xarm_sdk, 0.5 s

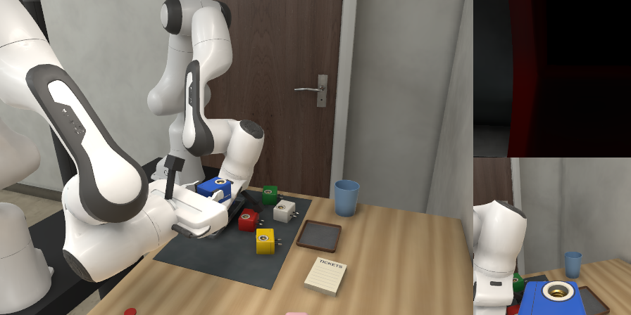R 509 -169 227, 26 96 8, 97 -26 1, 45. L 395 70 20, -33 -7 -94, 19 -98 0, 21. Camera 895 -734 577, -45 81 -38, 88 47 -3
right.set_servo_cartesian([509.1, -168.8, 226.8, 3.8, -85.5, -108.7])
right.set_gripper_position(475)
left.set_servo_cartesian([395.1, 70.4, 20.0, 180.0, 19.9, 11.1])
left.set_gripper_position(222)

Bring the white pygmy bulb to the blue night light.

right.set_servo_cartesian([509.1, -168.8, 226.9, 3.8, -85.5, -108.7])
right.set_gripper_position(369)
left.set_servo_cartesian([394.8, 70.7, 36.6, 178.9, 19.7, 10.3])
left.set_gripper_position(137)
